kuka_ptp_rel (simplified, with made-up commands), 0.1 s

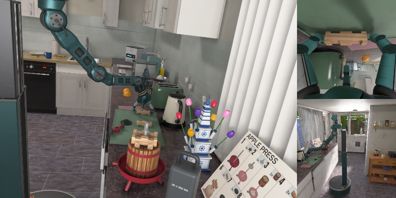R joints -16 36 50 -13 -51 -94, 646 219 895, 23 57 -79, -65 69 31, 123, tips 0 -70 152, 61 35 153, -60 35 152. Torso joints 777. Base. Camera 167 -1250 1452, 31 90 -30, 95 -29 12

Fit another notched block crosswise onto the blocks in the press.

GRIP(122.2)
SET_thumb({thumb_x 0.0, thumb_y 1.6, thumb_z 0.0})
SET_middle({middle_x 1.7, middle_y -1.0, middle_z 0.0})
